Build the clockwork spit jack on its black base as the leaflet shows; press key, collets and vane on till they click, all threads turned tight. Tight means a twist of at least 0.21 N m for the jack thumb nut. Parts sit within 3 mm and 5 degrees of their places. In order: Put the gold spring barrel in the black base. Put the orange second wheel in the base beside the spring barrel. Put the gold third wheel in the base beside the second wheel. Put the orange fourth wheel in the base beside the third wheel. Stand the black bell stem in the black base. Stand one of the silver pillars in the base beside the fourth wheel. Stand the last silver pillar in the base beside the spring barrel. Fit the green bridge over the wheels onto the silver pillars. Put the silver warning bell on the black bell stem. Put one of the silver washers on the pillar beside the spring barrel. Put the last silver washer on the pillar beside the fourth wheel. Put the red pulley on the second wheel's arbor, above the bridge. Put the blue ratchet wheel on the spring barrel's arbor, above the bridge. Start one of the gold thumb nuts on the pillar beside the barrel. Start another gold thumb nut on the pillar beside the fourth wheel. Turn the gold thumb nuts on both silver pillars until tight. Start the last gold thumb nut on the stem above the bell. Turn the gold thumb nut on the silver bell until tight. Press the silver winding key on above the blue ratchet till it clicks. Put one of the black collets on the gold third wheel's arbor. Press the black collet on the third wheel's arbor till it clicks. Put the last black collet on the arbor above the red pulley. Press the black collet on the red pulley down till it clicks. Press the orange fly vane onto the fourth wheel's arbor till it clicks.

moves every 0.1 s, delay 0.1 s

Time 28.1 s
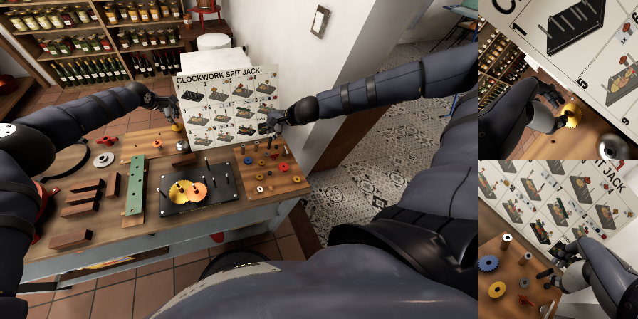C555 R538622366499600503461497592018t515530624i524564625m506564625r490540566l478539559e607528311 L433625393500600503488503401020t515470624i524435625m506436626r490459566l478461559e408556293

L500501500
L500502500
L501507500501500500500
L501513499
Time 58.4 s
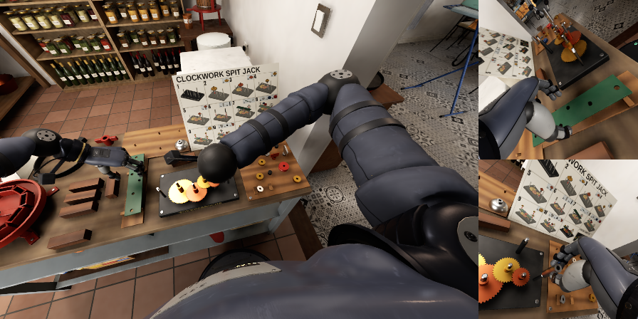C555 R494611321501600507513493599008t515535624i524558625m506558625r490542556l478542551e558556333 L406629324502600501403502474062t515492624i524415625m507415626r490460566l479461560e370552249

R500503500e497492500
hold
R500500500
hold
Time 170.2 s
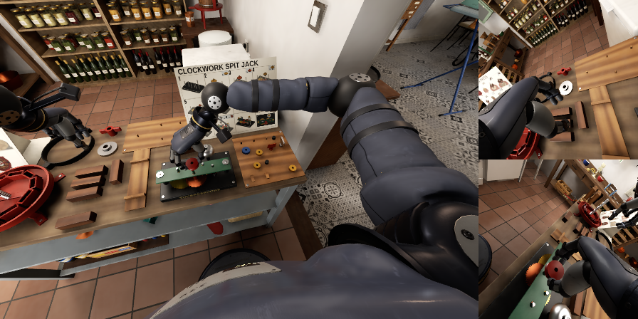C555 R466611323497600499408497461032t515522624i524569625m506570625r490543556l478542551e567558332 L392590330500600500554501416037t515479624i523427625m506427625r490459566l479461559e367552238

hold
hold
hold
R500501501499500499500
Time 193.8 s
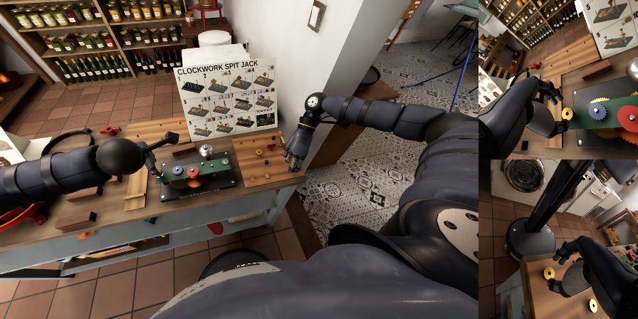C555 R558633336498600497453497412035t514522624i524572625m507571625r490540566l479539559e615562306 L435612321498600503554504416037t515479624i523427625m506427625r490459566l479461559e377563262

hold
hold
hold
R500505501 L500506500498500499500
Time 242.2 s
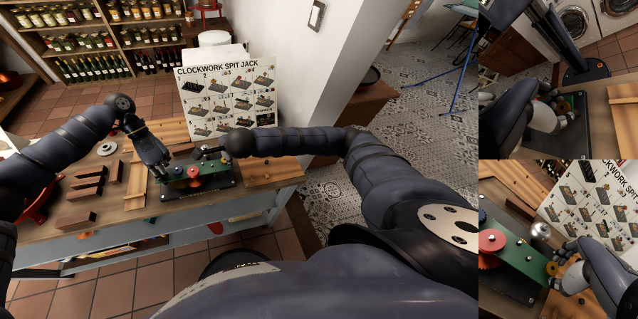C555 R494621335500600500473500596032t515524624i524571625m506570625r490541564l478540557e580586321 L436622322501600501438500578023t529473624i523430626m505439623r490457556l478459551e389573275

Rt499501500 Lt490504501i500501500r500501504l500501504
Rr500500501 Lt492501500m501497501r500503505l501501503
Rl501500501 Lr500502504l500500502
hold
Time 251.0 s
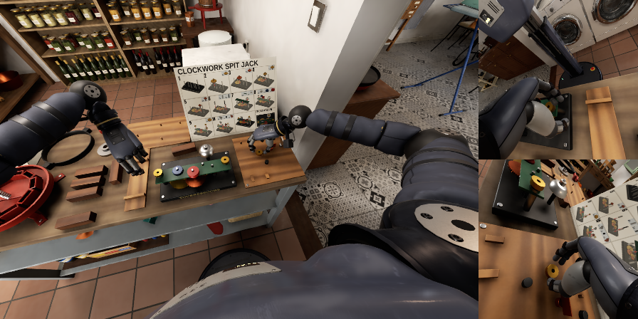C555 R526639357497600501405497530033t515523624i524571626m506571625r490540566l479539559e613574305 L420613322501600500440501580034t515478624i523429626m506429625r490460566l478460559e384563272

Rt500504500i500494500m500495500
R500502500i500494500m500495500
Rt500499500i500500499m500495500
Rt500504499i500497499m500499499
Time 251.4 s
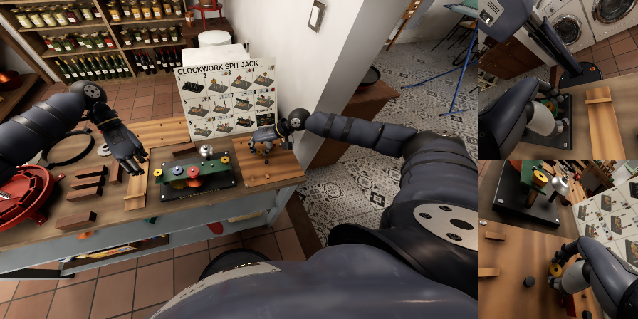C555 R526640357497600501405497530024t515526625i524565626m506565626r490540566l479539559e612575305 L420614322501600500440501580034t515478624i523429626m506429625r490460566l478460559e384563272

Rt501511497i499495498m500497498r500500498l500500499
Rt501516496i499492498m500496497r500500497l500500497
R500498500t501512497i499494498m500496498l501500497
R499486500r500500497
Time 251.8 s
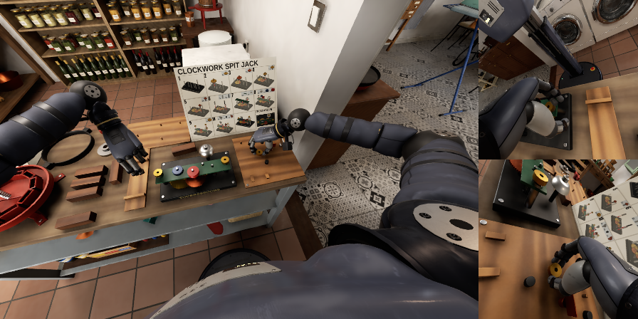C555 R526641357497600501405497530022t515527624i524564625m506564625r490540564l479539558e612575305 L420613322501600500440501580034t515478624i523429626m506429625r490460566l478460559e384563272

R497472500500499500500r500500497l501501498
R489467498500495500500t501512498i499493499l500500498
R480470496500489500500r500500497l500500498
R472477495500480500500t501513497i499492498m500495499l500500498
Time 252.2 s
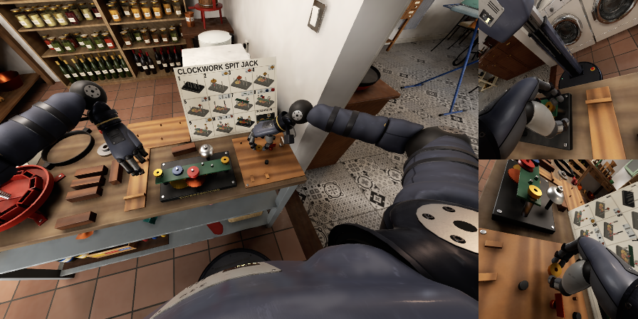C555 R524631357497600501404497527022t515527624i524564625m506564625r490540561l479540555e612572306 L420613323500600500440501580034t515478624i523429626m506429625r490460566l478460559e384563272

R469484495500473500500t501514496m500494498r500501497l500501498
R465486494499470500500t501515496i498491497l500501498
R462484494499470500500l500501498e459501527
R460483493500470500500r500501498e455498526
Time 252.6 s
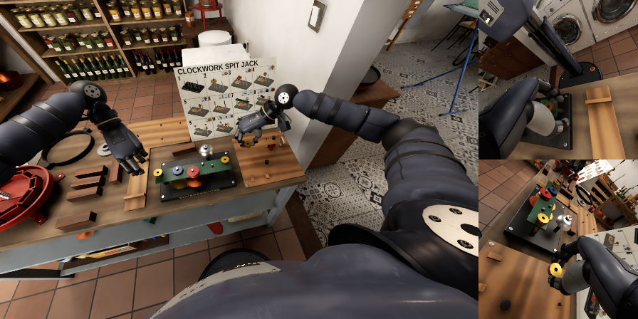C555 R511623355497600500400497491022t515527624i524564626m506564625r490541558l479540553e601574315 L420613322500600500440501580034t515478624i523429626m506429625r490460566l478460559e384563272

R460483493500471500500e451497524
R460483493500471501500e448496521
R460484493500470500500r499502499l500501499e444493518
R460484493500470500500
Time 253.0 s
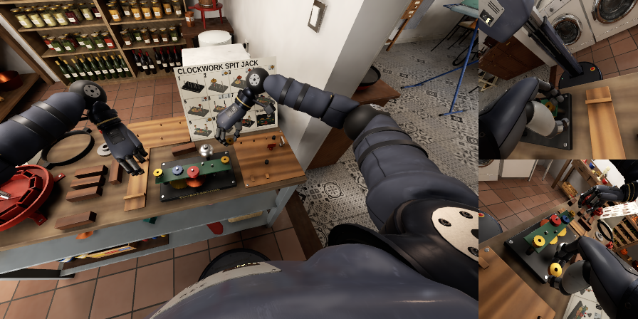C555 R494616352497600498414496449022t515527624i523564626m506564625r490541556l478541551e580572326 L420613322500600500440501580034t515478624i523429626m506429625r490460566l478460559e384563272

R461484493500471500500
R468488495500473500500
R477495496500477500500
R484507497501487500500
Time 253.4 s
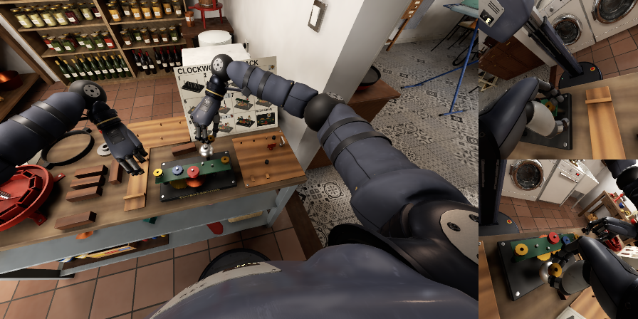C555 R478609350498600497444496418022t515527624i523564626m506564625r490543556l478542551e554568331 L420613322501600500440501580034t515478624i523429626m506429625r490460566l478460559e384563272

R489516498501496500500
R495514499
hold
hold
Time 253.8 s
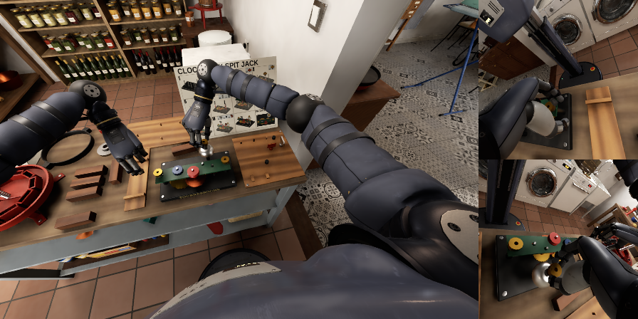C555 R472614349498600497454496411022t515527624i523564626m506564625r490543556l478542551e545569330 L420613322500600500440501580034t515478624i523429626m506429625r490460566l478460559e384563272

hold
R501500499500500499500
R501500499500500497500
R500501500
R499502500500500499500
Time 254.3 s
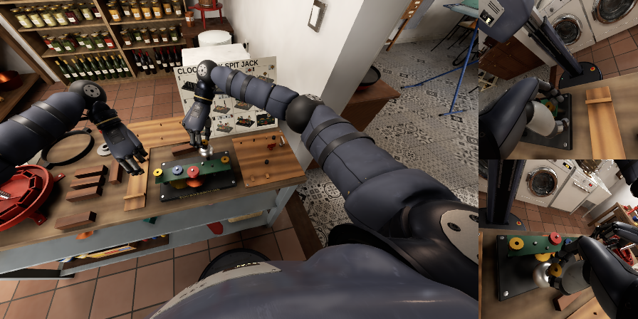C555 R473614349500600497454497411022t515527624i523564626m506564625r490543556l478542551e545569330 L420613322501600500440501580034t515478624i523429626m506429625r490460566l478460559e384563272

R500502499
R500502500
hold
hold
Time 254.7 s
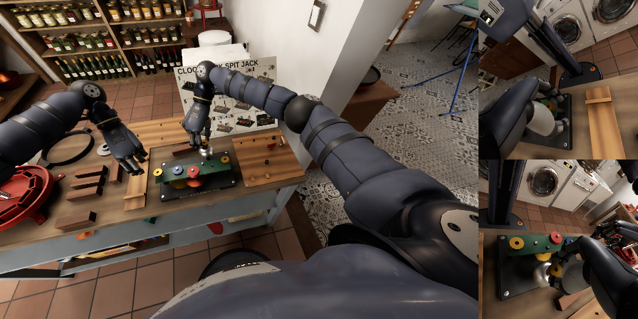C555 R472615349501600497454498411021t515527624i523564626m506564625r490543556l478542551e544569330 L420613322501600500440501580034t515478624i523429626m506429625r490460566l478460559e384563272

hold
R501502500500521500500t501516495e525503503
R501502500500543500500
R502501500499552500500t501517495
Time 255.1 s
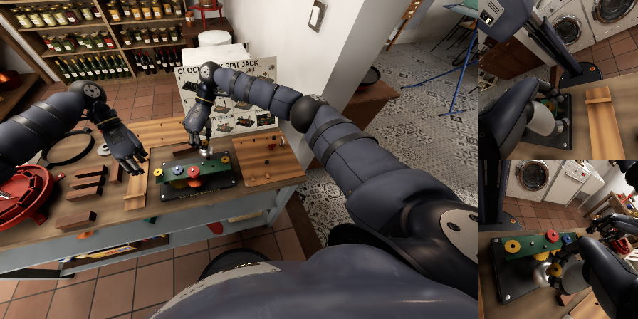C555 R473615349501600497436499423021t515527624i524564625m506564625r490543556l478542551e548569331 L420613323501600500440501580034t515478624i523429626m506429625r490460566l478460559e384563272

R502501500499552501500t502517495
R501502500500549501500e544498496
R501501500500546500500
R501501499500544500500e524497496
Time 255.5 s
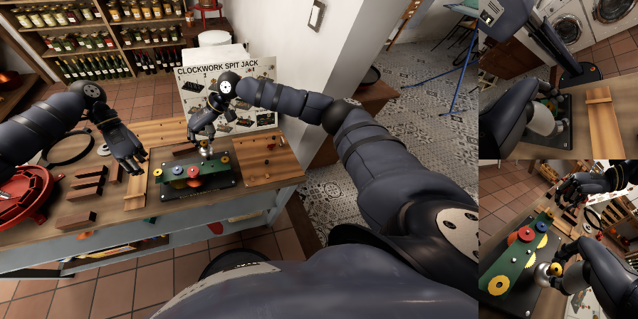C555 R473615349499600497401498485021t514528624i524565625m506564625r490543556l478542551e569571329 L420613323501600500440501580034t515478624i523429626m506429625r490460566l478460559e384563272

R501502499500543501500
R501502499500543501500
R500501499500543500500t504516496i499490497m500493498
R500502499500545500500
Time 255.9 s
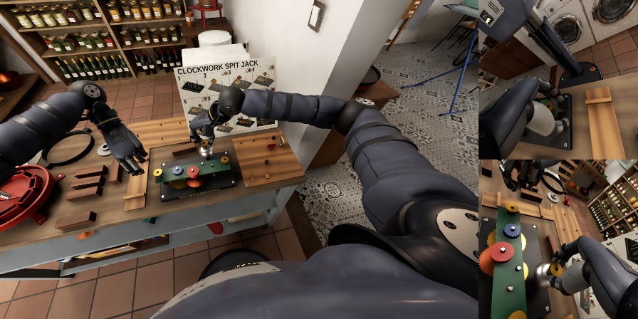C555 R473615349496600499412497547021t514528624i524565626m506565625r490543556l478542551e576570328 L420613323501600500440501580034t515478624i523429626m506429625r490460566l478460559e384563272

R500502499500548500500
R500502499500551499500
R500502499500552499500
R500502499500553499500e451510499
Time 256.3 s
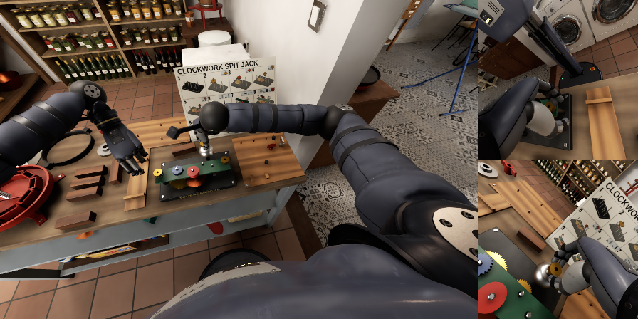C555 R473615349496600501465497593021t515528624i524564625m506564625r490543556l478542551e566575329 L420613323500600500440501580034t515478624i523429626m506429625r490460566l478460559e384563272

R500502499499553499500e448504498
R499502499499553499500e450488500
R499502498500552499500e450468502
R499502499500551499500t503514496i498492498m499494498e454451502
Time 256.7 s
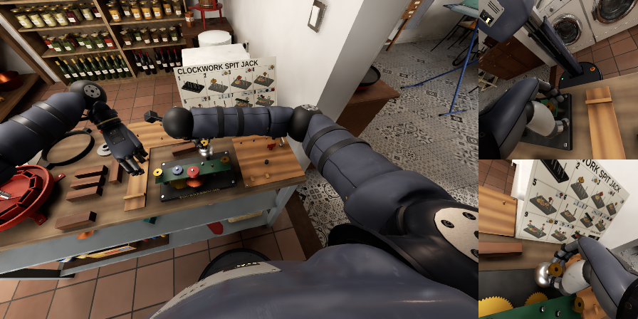C555 R473615349497600503540498591021t515528624i524564625m506564625r490543556l478542551e546575329 L420613323500600500440501580034t515478624i523429626m506429625r490460566l478460559e384563272

R500501499500536499500t501506499i499496499m500498499e468460500
Rt500499500i500501500m500501500e487476500
R500501500499485499500t500498500i500502500m501502500e505473504
R500501501498460499500t500497500i500503500m500503500e524467508
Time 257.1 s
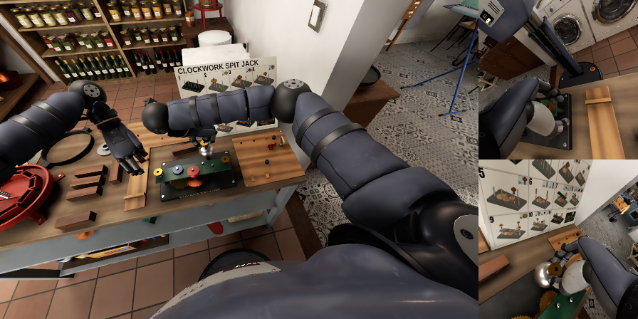C555 R473615349499600505572497570024t515527624i524566626m506565625r490543556l478542551e534559330 L420613323501600500440501580034t515478624i523429626m506429625r490460566l478460559e384563272

R501500500498448499500t500496500i500503500m500503500
R502499499498446499500
R501499500499446499500t500499500i500502500m500502500r500499501l500499501
R500499501499445500500r500499502
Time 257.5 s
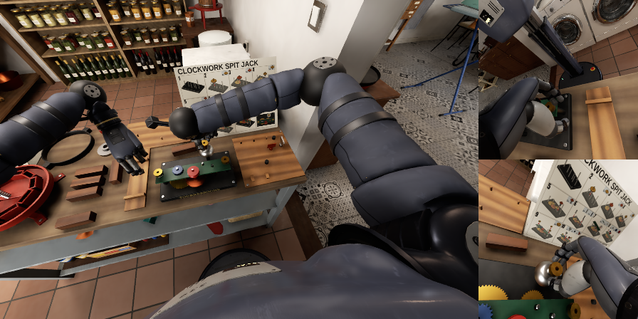C555 R473615349500600501494499600031t515523624i524569626m506569625r490543556l478542551e553549333 L420613323501600500440501580034t515478624i523429626m506429625r490460566l478460559e384563272

R500499500499445500500r500498506l500499504e548494499
R500498500500446499500r500499504l501497505 Le500500500
R500499500500452500500r500497504l501499506e529492496 L500500500
R500500500499460500500r500499505l501500503
